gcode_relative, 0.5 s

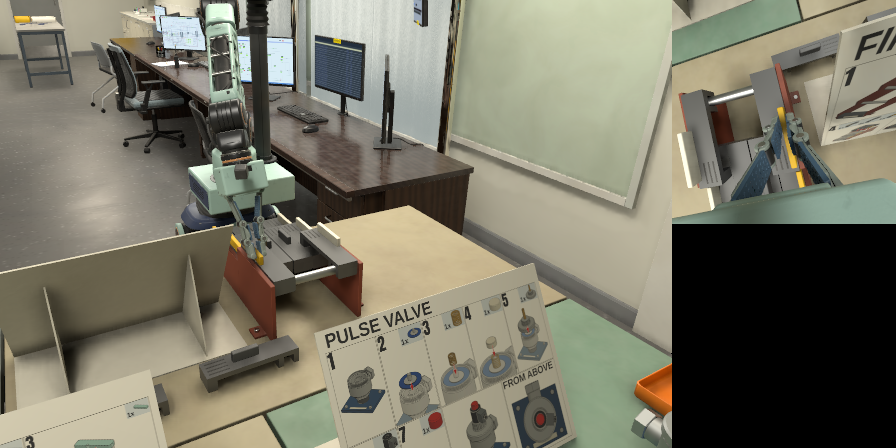R 545 -137 1021, 34 4 -94, 1 -100 -3, 10. Base. Camera 1519 -496 1557, -79 45 -42, 49 87 2

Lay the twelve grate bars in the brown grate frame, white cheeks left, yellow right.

G91 G1 X1.2 Y-0.3 Z-5.2 A-0.8 B0.0 C0.0 S33.9
